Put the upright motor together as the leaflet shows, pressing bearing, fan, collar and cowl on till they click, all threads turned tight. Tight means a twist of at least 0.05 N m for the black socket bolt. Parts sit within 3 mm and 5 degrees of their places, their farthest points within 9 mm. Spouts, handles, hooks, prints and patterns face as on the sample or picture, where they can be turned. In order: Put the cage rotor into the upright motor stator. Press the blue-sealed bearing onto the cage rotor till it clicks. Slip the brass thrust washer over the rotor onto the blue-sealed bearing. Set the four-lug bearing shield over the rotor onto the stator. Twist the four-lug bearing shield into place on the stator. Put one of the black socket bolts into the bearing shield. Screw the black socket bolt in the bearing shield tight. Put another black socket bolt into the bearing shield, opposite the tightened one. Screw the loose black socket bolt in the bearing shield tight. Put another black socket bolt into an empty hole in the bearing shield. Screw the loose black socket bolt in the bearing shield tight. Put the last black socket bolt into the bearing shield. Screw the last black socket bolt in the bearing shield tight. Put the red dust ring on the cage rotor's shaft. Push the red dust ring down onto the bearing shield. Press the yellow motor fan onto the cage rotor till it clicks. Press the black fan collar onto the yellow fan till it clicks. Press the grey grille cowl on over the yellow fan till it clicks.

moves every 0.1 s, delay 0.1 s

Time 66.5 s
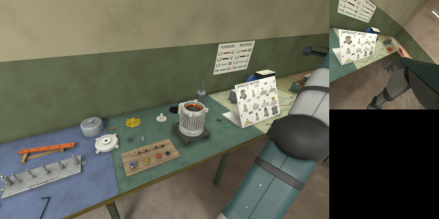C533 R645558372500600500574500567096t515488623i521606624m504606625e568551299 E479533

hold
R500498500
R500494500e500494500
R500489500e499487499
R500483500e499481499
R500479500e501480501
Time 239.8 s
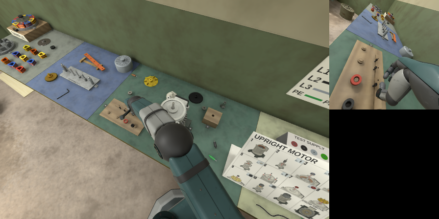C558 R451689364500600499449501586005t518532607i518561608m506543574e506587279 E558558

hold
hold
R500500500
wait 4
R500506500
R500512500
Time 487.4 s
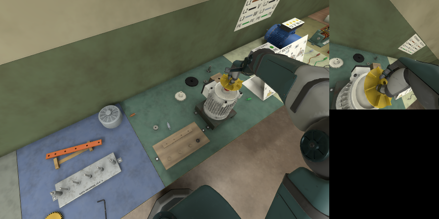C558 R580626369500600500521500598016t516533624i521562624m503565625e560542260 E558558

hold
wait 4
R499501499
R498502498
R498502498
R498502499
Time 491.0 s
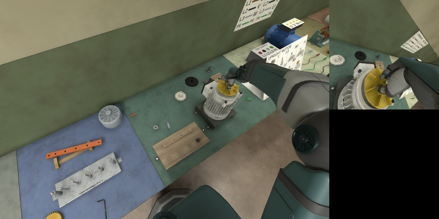C558 R579636370500600500521500598016t515532624i521562625m504566625e560544263 E558558

R500495499
R500496500
hold
hold
R500499499
hold
hold
hold
R500499499
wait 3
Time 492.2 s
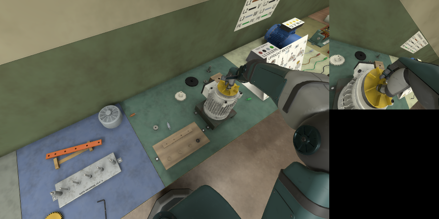C558 R579635369500600500521500598018t515532624i521563625m504567626e560544262 E558558

Rt501513496i500493498m500494498
Rt500504499i500498499m500498499
Rt500499500i500501500m500501500
Rt500497500i500503500m500503500
Rt500494500i500505500m500505500
R500500500t500492500i500506500m500505500
Rt500494500i500504500m500502500
Rt500497500m500499500
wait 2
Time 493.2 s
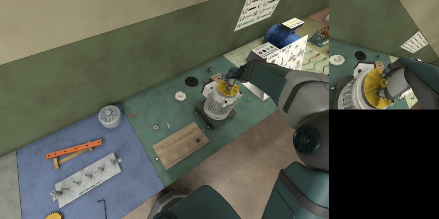C558 R579635369500600500521500598032t515524624i521570625m504571626e560544262 E558558

R500487500
R500473500
R500464499
R500462500
R500468500
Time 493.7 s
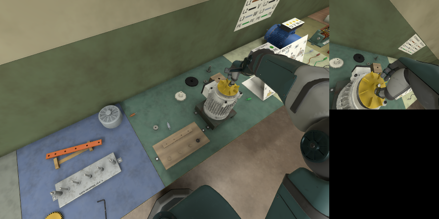C558 R579624369500600500521500598032t515523624i521570625m504571626e560542259 E558558

R500476500
R500487500
hold
hold
hold
B503500497
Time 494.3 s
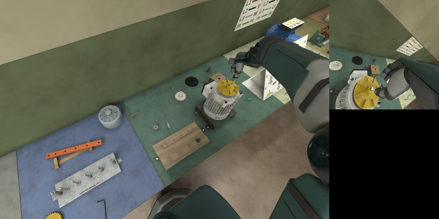C558 R579615369500600500521500598032t515523624i521570625m504571626e559540257 E558558

B512500488
B525499474
R504501501 B538499460
B548498450
R502500500 B556497441
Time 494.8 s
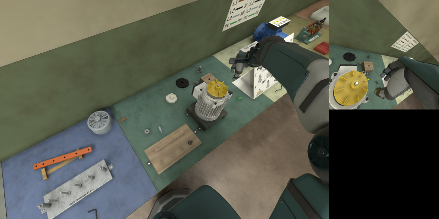C558 R580615369500600500521500598032t515523624i521570625m504571626e560540257 E558558

B561496435
B564496434
B563496436
B559496439
B553497445
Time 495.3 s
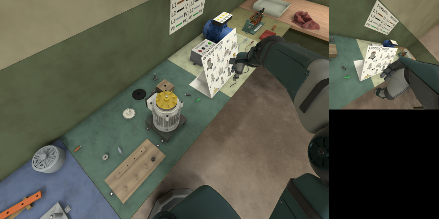C558 R580615369500600500521500598032t515523624i521570625m504571626e559540256 E558558

B545498456
B533499467
R498499499 B521499478
B508499492
R497499499 B501499506
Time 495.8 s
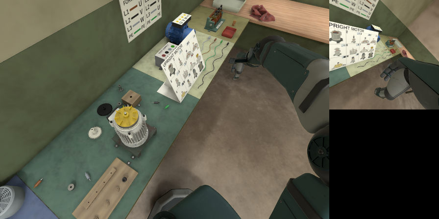C558 R579616369500600500521500598032t515523624i521570625m504571626e559540256 E558558

B499499519
B500499530
B500499542
R500500500 B500499553
R498499500 B500499562
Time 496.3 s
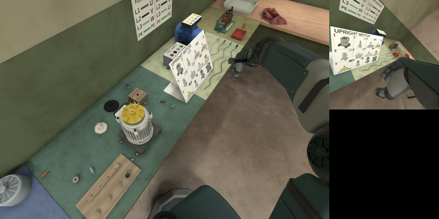C558 R579616369500600500521500598032t515523624i521570625m504571626e559540257 E558558

B500499569
R500500500 B500499574
B500499577
B500499578
B500499578
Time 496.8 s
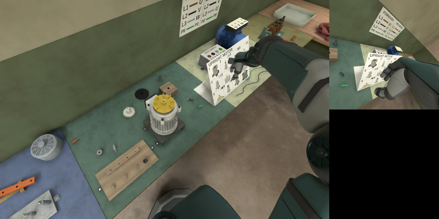C558 R579615369500600500521500598032t515523624i521570625m504571626e559540257 E558558

B501499575
B501499570
B501499563
B500499555
B500499545
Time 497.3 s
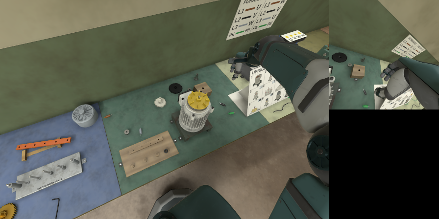C558 R579615369500600500521500598032t515523624i521570625m504571626e559540257 E558558

R500500499 B501499533
R501500499 B501499521
B501499510
R501499500
hold
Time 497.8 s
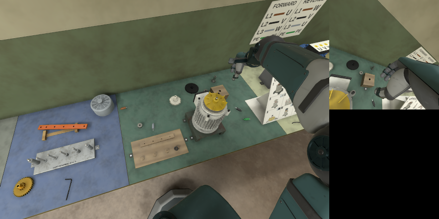C558 R579615369500600500521500598032t515523624i521570625m504571626e559540257 E558558

hold
hold
hold
Ri500501500m500499499 B500500500
Rt500493501i499509502m500493497
Rt500480502i497522502m501478479
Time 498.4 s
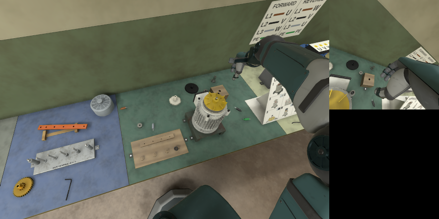C558 R579615369500600500521500598032t515523624i521571625m504570625e559540257 E558558

Rt500470500i495527500m502476463
Rt500472497i495525496m502485461
Rm501495472
Rm500499487
Rm500499494
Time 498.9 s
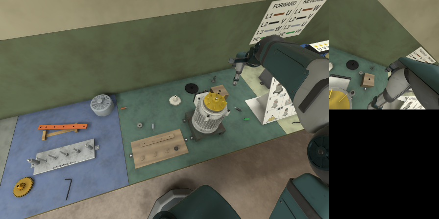C558 R579615369500600500521500598068t515489623i515601625m506544578e559540257 E558558

hold
hold
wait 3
R492501495500499500500t501510501i500495500
R482503490500497500500t501516500i500489500
R471505484501495500500t500516497
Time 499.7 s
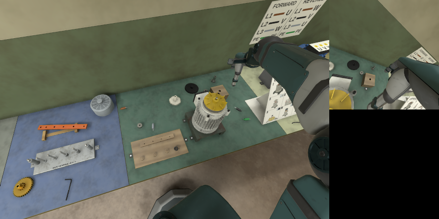C558 R577616368500600500520500598061t515494624i515597626m506544575e558539256 E558558

R463508480501494500500t500513491i500495497
R458509477501493500500t500513484i500492487
R456510475501493500500t501511486i501489482
R455511474501492500500t501511491i501490485
R455513474501492500500t501509497i501490493
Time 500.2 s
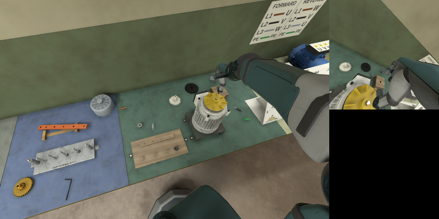C558 R557620357500600502508498600030t516516608i516579611m506544575e552533247 E558558

R456516474501492500500t500500499i500499498m500500499
R458519473502492500500t500503499i501496499m501500497
R462524472502492500500t500501500i501496500m501500500
R465529471501493501500i500496501m500500501
R470534472501494501500t500501501i500497501
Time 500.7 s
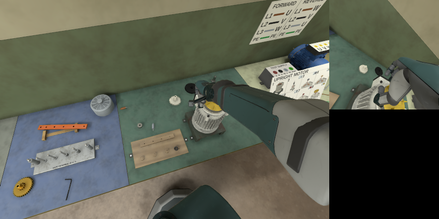C558 R536631342500600506493494600019t517523606i517571607m507543574e547530239 E558558

R475537472501494501500t500502499i500498499m500500499
R480540473501495500500t500506498i501494498m500500497
R483542473502496501500t500500499i500498500m500500499
R485544474502496501500t500499501i500502501m500500501
R487544475501496500500
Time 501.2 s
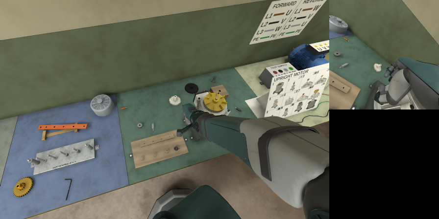C558 R525652328498600509484491598014t517526605i517567607m506543573e543531242 E558558

R488545475501496500500
R489546476500496500500
R490546477500496500500
R491546479500497500500
R492543482500498501500
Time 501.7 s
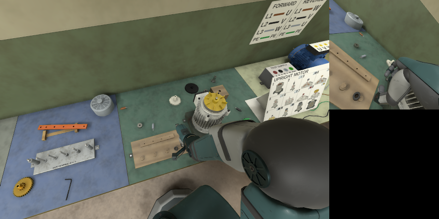C558 R520676315498599510476490597017t517524607i517570608m506544574e537540257 E558558

R493539486500498501500
R496529491500498500500
R498519496
R499509499
R500503499
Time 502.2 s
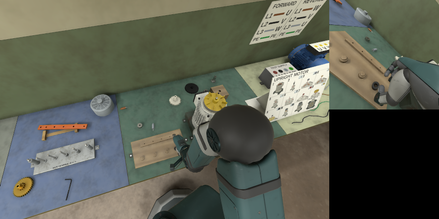C558 R517692310497600510474490596017t517524607i517570608m506544574e532554271 E558558

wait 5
R500500500
hold
hold
R500505500
R500511500501500500500
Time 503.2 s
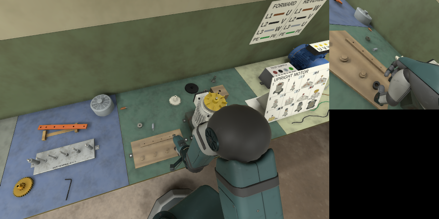C558 R517693310497599510474490596017t517524607i517570608m506544574e531555272 E558558

R500513500
R500513500
R500512500
R500511500
R500506500
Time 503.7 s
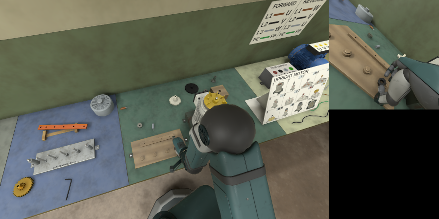C558 R517699310497599510474489596017t517524607i517570608m506544574e530561277 E558558

hold
hold
Rt501505500i500495500
hold
Ri500495500
